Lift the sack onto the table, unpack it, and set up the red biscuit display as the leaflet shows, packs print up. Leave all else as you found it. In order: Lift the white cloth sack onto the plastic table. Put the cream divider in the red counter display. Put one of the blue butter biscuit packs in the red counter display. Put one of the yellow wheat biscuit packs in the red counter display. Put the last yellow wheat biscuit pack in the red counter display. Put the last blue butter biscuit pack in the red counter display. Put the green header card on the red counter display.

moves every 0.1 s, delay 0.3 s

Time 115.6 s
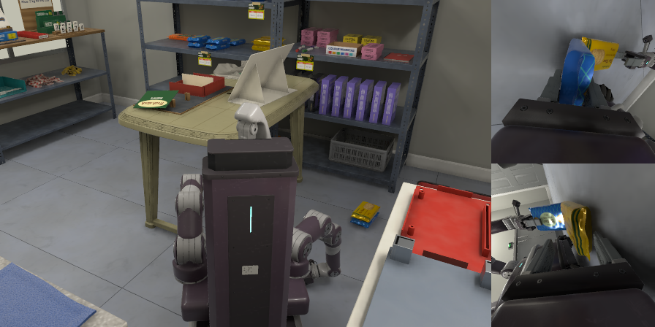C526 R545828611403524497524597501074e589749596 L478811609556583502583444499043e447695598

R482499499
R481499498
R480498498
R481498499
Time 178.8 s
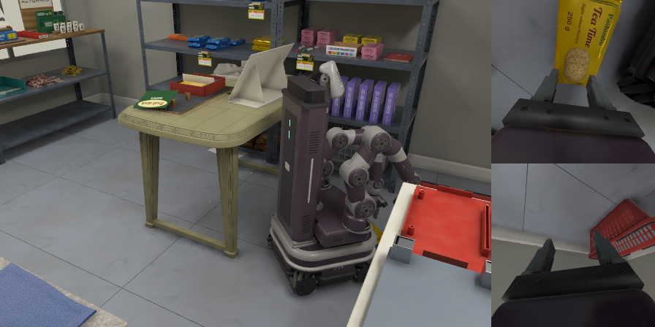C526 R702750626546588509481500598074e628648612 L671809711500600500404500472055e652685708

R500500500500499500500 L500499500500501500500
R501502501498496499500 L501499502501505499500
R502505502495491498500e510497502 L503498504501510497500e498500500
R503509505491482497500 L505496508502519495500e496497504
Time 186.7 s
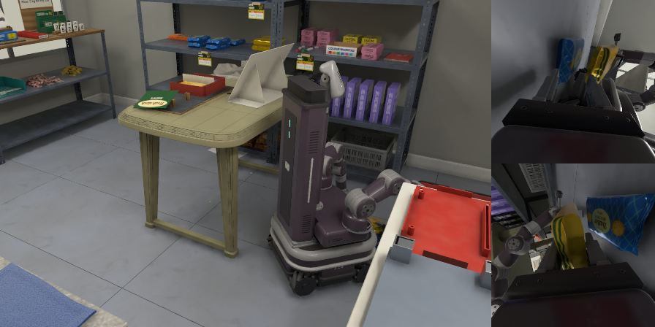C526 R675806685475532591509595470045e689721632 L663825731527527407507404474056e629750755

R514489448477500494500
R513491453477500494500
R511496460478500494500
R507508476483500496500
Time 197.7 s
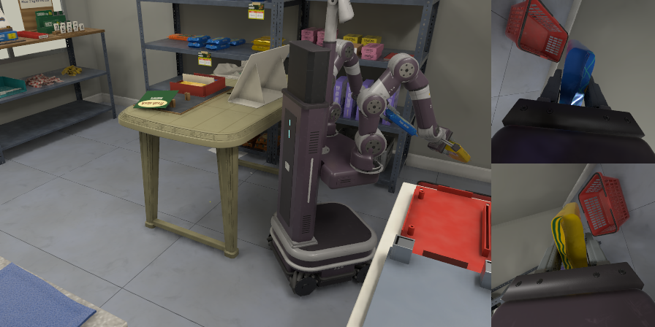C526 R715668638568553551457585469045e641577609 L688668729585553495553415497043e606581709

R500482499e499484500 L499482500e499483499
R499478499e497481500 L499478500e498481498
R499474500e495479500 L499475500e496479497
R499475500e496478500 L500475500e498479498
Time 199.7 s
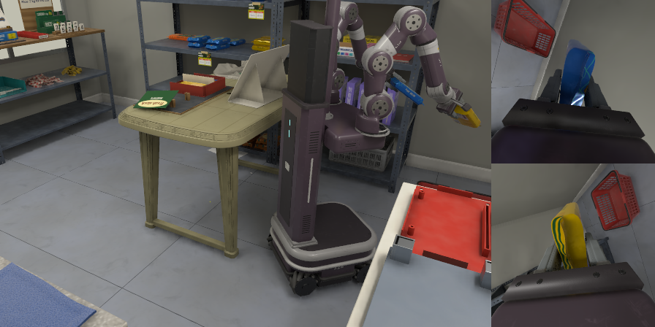C526 R715627638568553551457585468045e639538609 L688627729585553495553415497043e605541708

R499479500e500480500 L499478500e499480499
R499478499e500480500 L499479500e499480499
R499478499e500480500 L499479500e500480500
R499480500e501481500 L499480499e501480500
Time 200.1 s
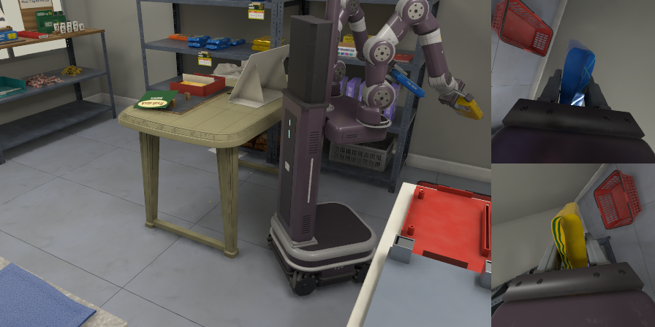C526 R715618638568553551457585468045e639529610 L688618729585553495553415497043e606532708

R500479500e500481500 L499479499e500480500
R500478500e499480500 L499478500e499480499
R499479500e500480500 L499479500e500481500
R499479500e500480500 L500479500e500480500
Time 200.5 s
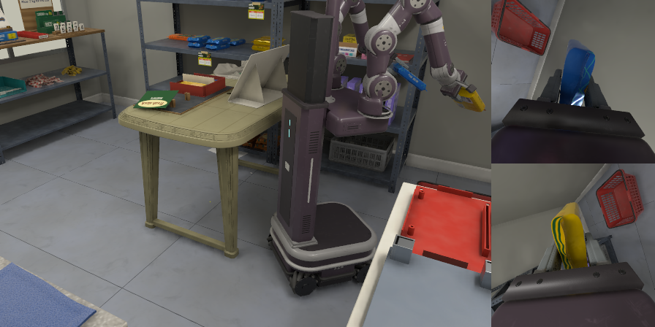C526 R715609638568553551457585468045e639520609 L688609729585553495553415497043e606524708

R499480500e500481500 L500480500e501481500
R499482499e502482500 L499482500e501482501
R499486499e505484499 L499487500e503484502
R499491500e504489500 L499491500e502490502
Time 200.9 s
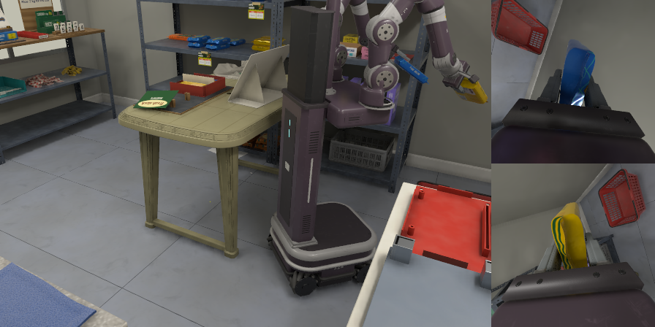C526 R715600638568553551457585468045e639512609 L688600729585553495553415497043e606515708

R499495500
hold
hold
R499498500
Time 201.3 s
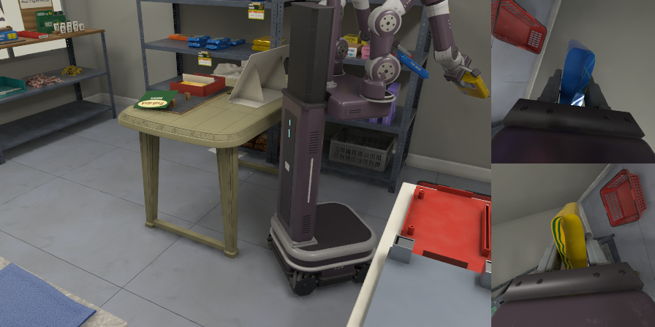C526 R715596638568553551457585468045e641505609 L688596729585553495553415497043e607509709

hold
hold
B496496504
B489488514
B480479525
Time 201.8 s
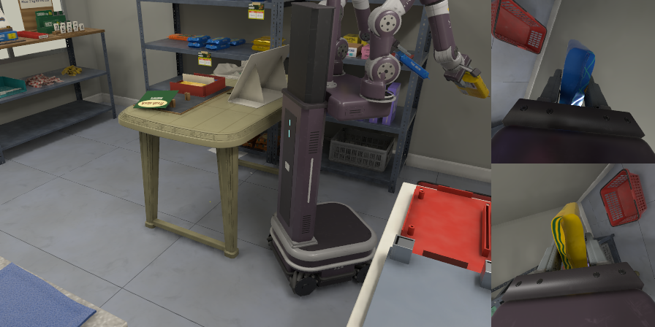C526 R715596638568553551457585468045e641505609 L688596729585553495553415497043e606509709

B473470535
B466462544
B462457550
B459454554
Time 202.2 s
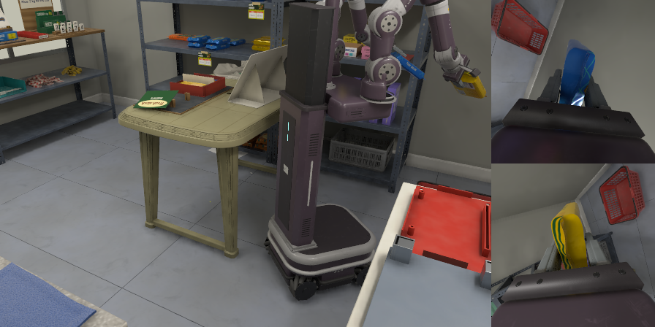C526 R713596637566554553458584466045e639505605 L682596728585553498553415500043e601509703

B459453555
B459453554
B461456551
B465461546
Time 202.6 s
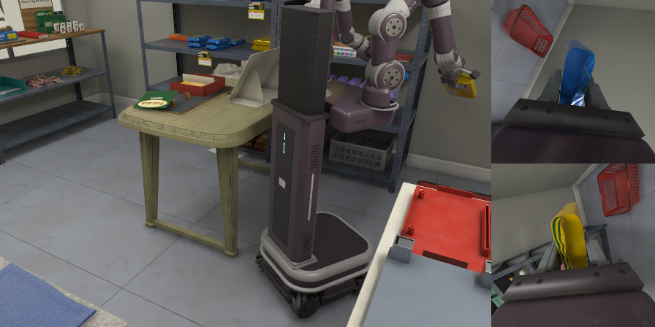C526 R703596631556553563465585460045e636505590 L657596715584553512552415508043e584509681

B471467539
B478475529
B486484518
B494494508
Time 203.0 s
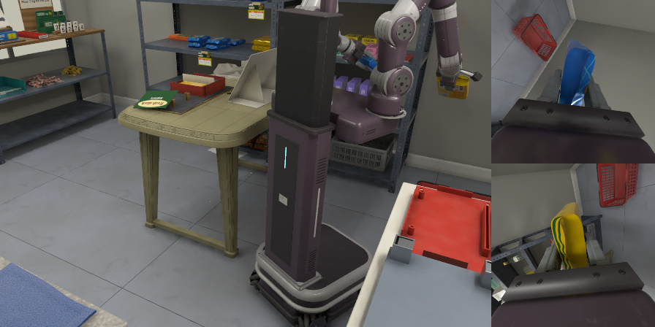C526 R695596624546553571471585456045e635505574 L637595701581553525551415516043e569509656

B497500501
B495502498
B492503496
B488503495
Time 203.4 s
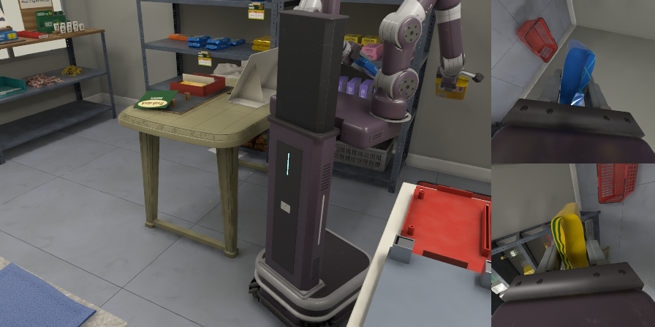C526 R693596622543553573473585454045e635505568 L632595695580553529550415518043e565509646

B484504495
B481505494
B478506492
B474507491
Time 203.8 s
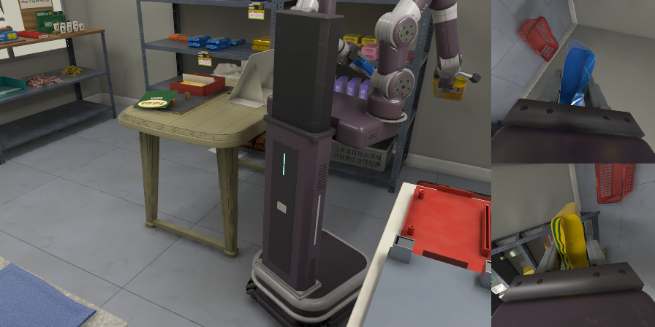C526 R689596620543553573472585454045e632505566 L630596694580553527550415518043e562509644

B470508490
B467509489
B465510488
B461511487
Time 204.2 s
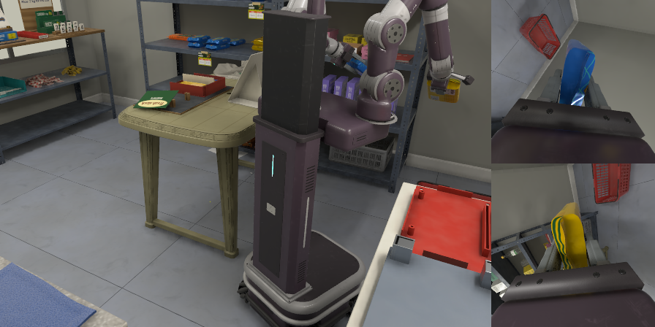C526 R681596613545553572471585455045e622505560 L622596688581553526551415516043e555509640

B458512486
B456512485
B452513484
B450514483
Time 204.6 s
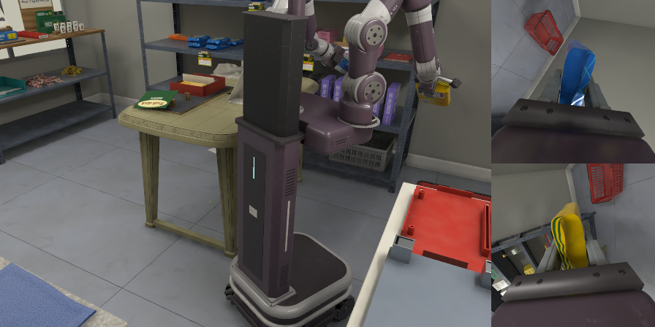C526 R666596602548553570469585456045e607505552 L611596680582553522551415514043e542509635

B448515482
B445515481
B442516481
B441517480
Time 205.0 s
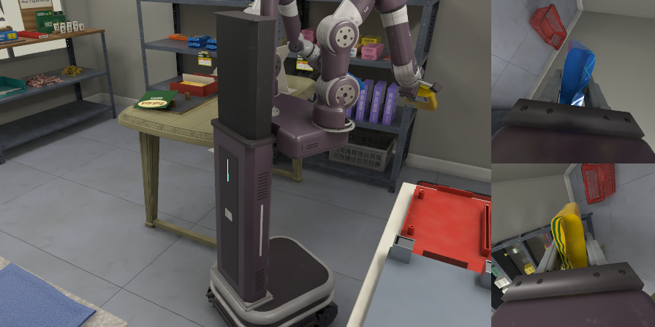C526 R646596588551553567467585458045e585505542 L595596669583553518552415512043e524509628

B438518479
B436518478
B435518478
B433519478
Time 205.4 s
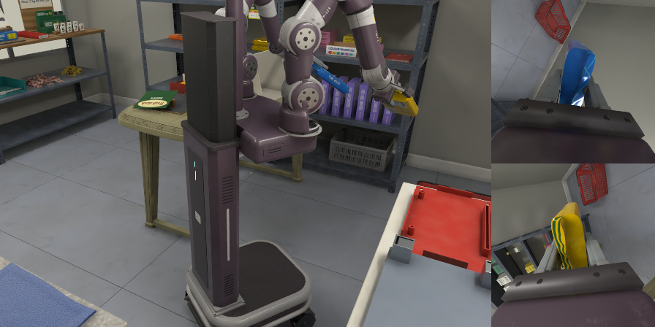C526 R625596576555553565465585460045e559505532 L578596659584553514552415509043e503509621

B433520477
B431520476
B429520476
B429520476
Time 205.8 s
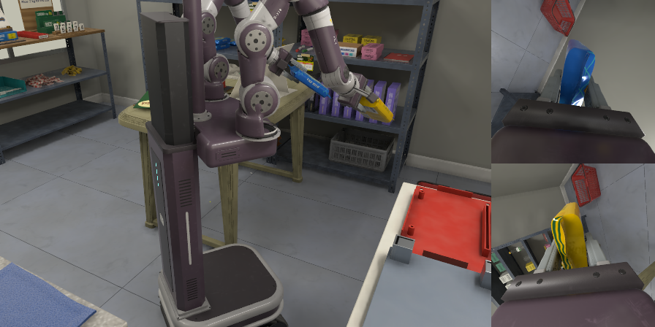C526 R594596559559553560462585462045e528505521 L553596646584553508553415505043e479509614

B428521476
B427521476
B427521475
B428521475
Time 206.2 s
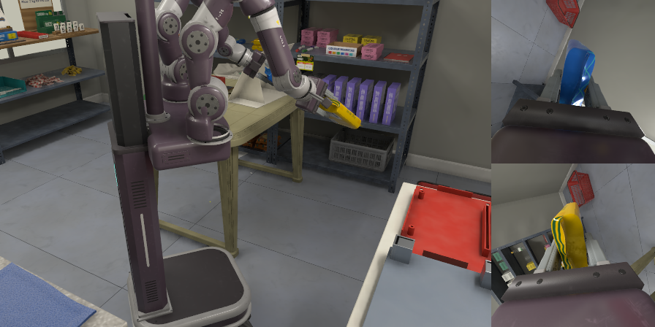C526 R562596545564553556460585465045e494505513 L528596635585553502553415501043e451509609

B427521475
B427521475
B427521475
B428520476
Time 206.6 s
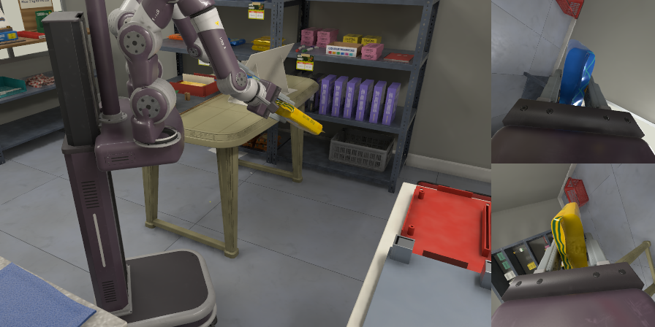C526 R528596534568553551457585468045e458505506 L501596625585553495553415497043e423509605

B429520476
B429521476
B430520476
B431519477
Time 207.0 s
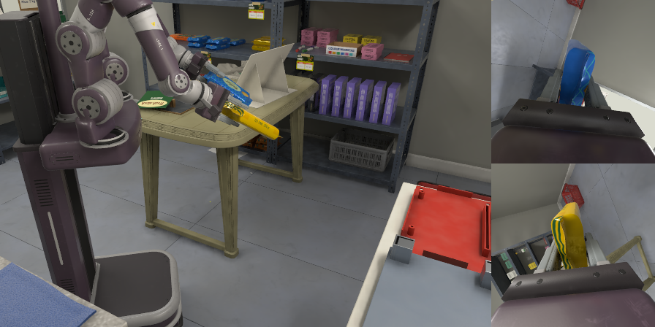C526 R493596525571553545455585472045e421505502 L473596618584553489553415493043e394509604

L499498500 B433519478
B434519478
B437518478
B437518478
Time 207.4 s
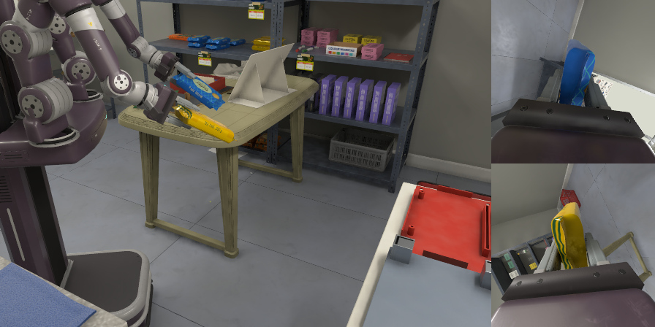C526 R460596519575553540453585475045e386505502 L446596613583553483552415489043e366509605

B439518479
B442517481
B443516481
B446515481
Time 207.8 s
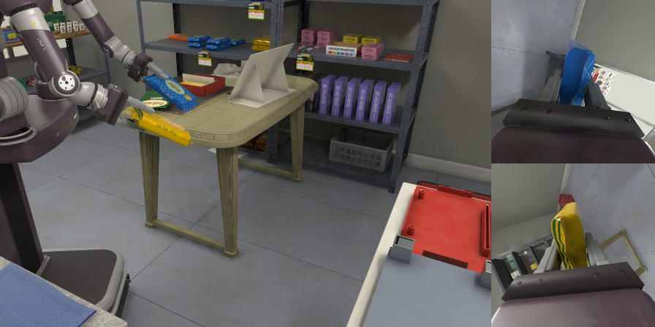C526 R429596515577553535451585478045e354505503 L422596610582553477551415486043e340509607

B448514482
B451514484
B453513485
B457512485
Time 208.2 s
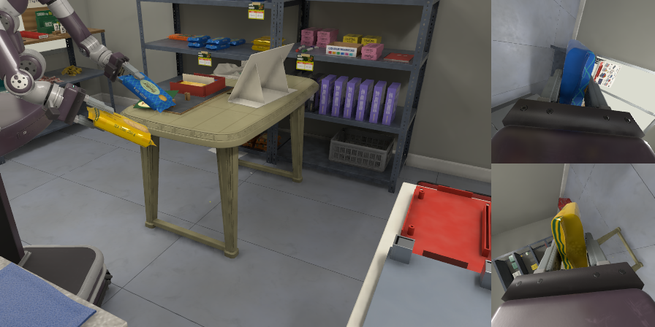C526 R402596514579553531450585481045e326505506 L400596609580553473550415483043e318509611

B460511486
B462510487
B466509489
B468509489
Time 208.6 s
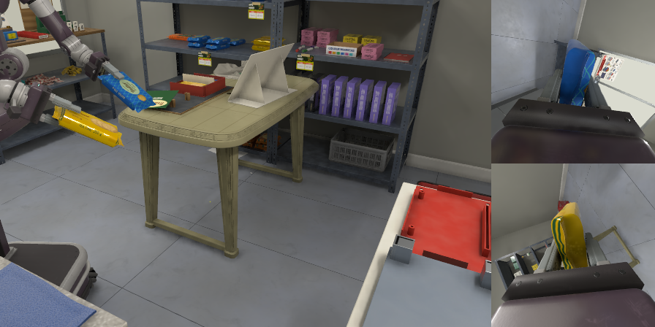C526 R379596514580553527450585483045e303505510 L382596609579553469549415481043e300509615

B472508490
B476507492
B479506493
B482505494
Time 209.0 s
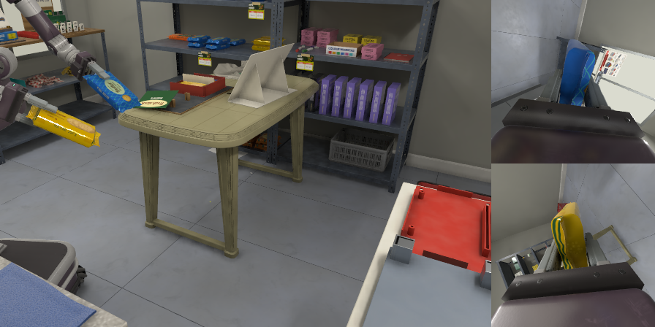C526 R365596514581553524449585485045e285505513 L370596610578553466549415479043e287509618

B485504495
B489503496
B493502498
hold
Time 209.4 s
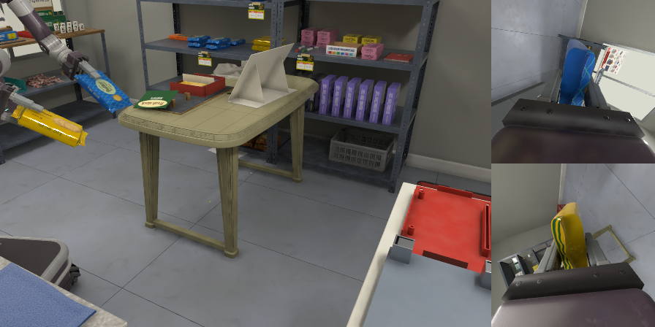C526 R353596515582553522449585486045e275505516 L361596611577553465548415478043e279509621

B499501500
B499504499
B498508498
B497512498
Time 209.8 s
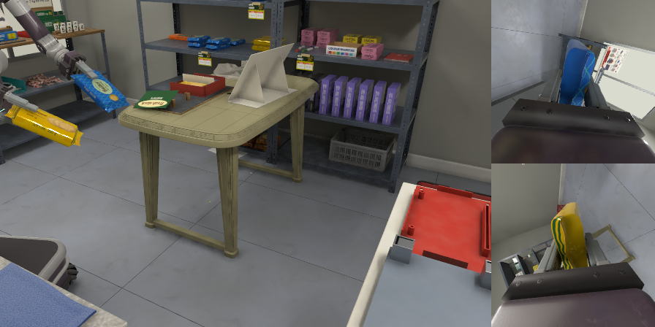C526 R350596516582553522449585486045e271505517 L359596611577553464548415478043e276509622

B496516498
B496521498
B495525497
B494528496
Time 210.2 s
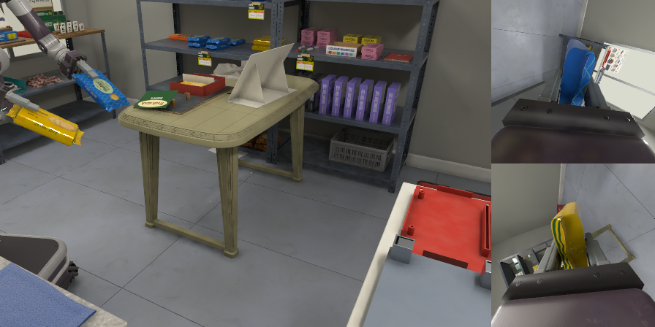C526 R350596519582553522448585487045e270505520 L359596614577553464548415477043e275509625

B493532495
B492536495
B491540495
B491543494
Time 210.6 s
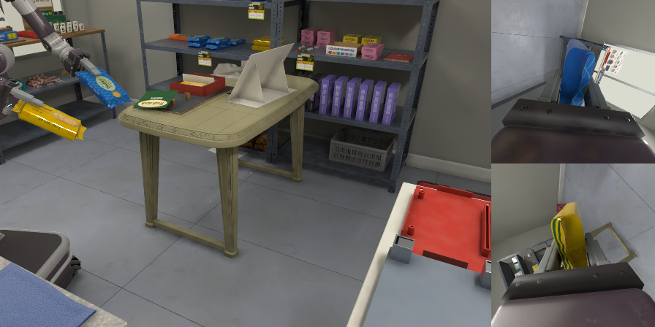C526 R348596529582553521448585487045e268505530 L358596624576553463548415477043e274509635

B490546493
B489550493
B489553493
B488556493
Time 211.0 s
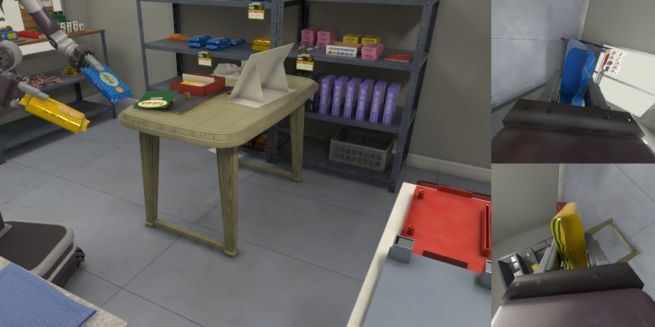C526 R345596546582553519448585488045e266505547 L356596641576553462548415476043e273509652

B487558492
B487560492
B487562491
B486565491
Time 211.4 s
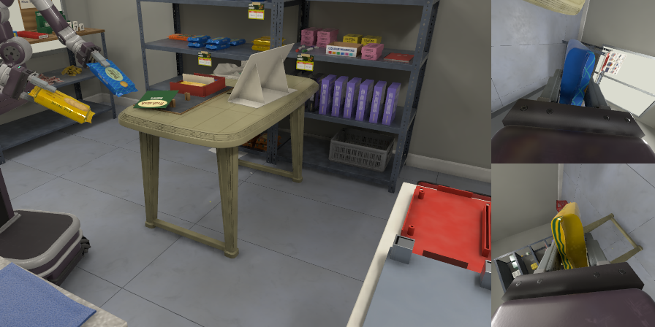C526 R341596568583553518448585489045e262505570 L355596662575553460547415475043e272509675

B486567491
B486569491
B485569490
B485572490
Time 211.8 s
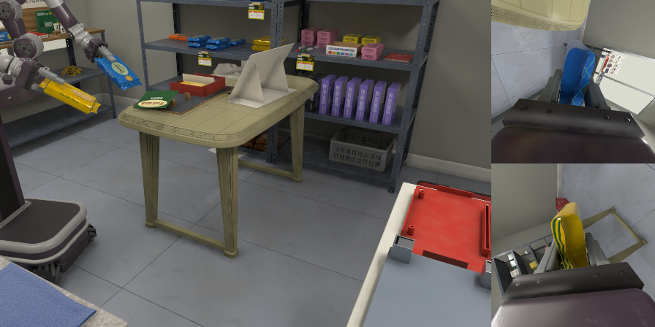C526 R338596593583553515448585491045e259505597 L354596687574553458546415474043e271509701

B485573490
B484573490
B484573490
B485574490
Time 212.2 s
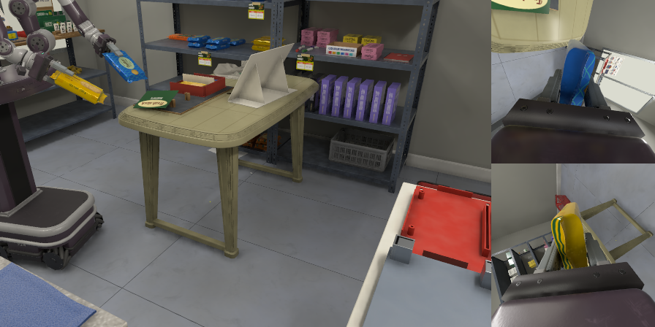C526 R334596621584553513447585492045e256505628 L354596715572553456545415472043e272509731

B485573490
R500499500 B484573490
B484573490
B485573490
